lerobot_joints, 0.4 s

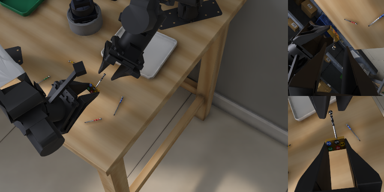R joints 22 21 106 61 43 85, 299 -37 893, -36 64 -68, 90 44 -7, 30. L joints 40 -8 124 21 70 28, 284 11 924, 28 -68 -68, 43 72 -54, 32. Camera 826 -34 1676, -51 12 -85, 28 96 -3
{"right_j1.pos": 22.1, "right_j2.pos": 21.3, "right_j3.pos": 106.0, "right_j4.pos": 60.7, "right_j5.pos": 43.4, "right_j6.pos": 84.5, "right_grip.pos": 40, "left_j1.pos": 40.0, "left_j2.pos": -8.4, "left_j3.pos": 123.8, "left_j4.pos": 21.1, "left_j5.pos": 70.2, "left_j6.pos": 28.1, "left_grip.pos": 43}

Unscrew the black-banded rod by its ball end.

{"right_j1.pos": 22.1, "right_j2.pos": 21.3, "right_j3.pos": 106.0, "right_j4.pos": 60.7, "right_j5.pos": 43.4, "right_j6.pos": 84.5, "right_grip.pos": 26, "left_j1.pos": 47.7, "left_j2.pos": -8.8, "left_j3.pos": 121.8, "left_j4.pos": 22.5, "left_j5.pos": 76.0, "left_j6.pos": -18.1, "left_grip.pos": 42}
